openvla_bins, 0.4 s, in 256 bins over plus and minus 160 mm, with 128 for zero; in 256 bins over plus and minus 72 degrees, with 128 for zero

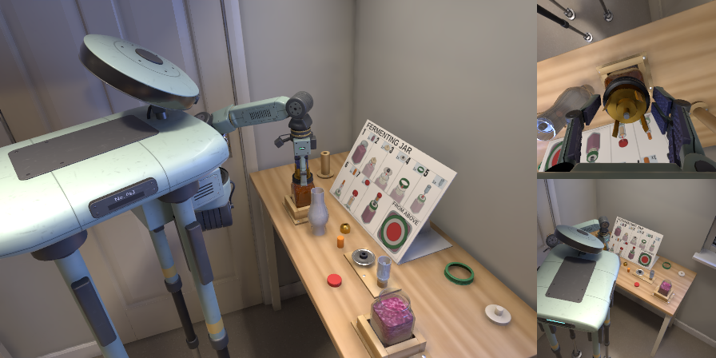R 115 -14 1221, 9 85 51, 1 -52 86, 80. Base. Camera 772, -9 -85 -51

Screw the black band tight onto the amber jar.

128 129 129 122 73 95 170 128 128 128
